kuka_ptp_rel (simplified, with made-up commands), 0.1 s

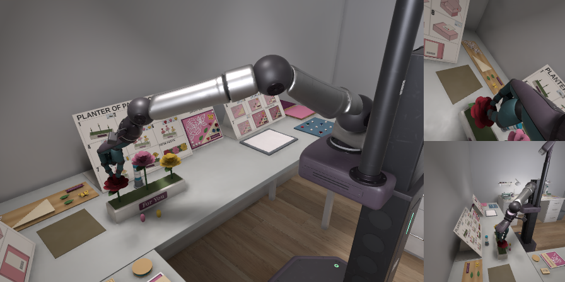R joints -71 64 -35 49 18 39 24, 500 601 159, 0 0 -100, 88 48 1, 0, tips 15 35 124, 16 57 126, 7 43 69, -10 41 61, -22 40 56. Torso joints 654. Base. Camera -281 906 645, 67 -60 -44, -68 -74 -2

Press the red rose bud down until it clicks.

PTP_REL {A1 0.03, A2 -0.27, A3 -0.01, A4 -0.09, A5 -0.07, A6 0.31, A7 -0.06}
GRIP(0.2)
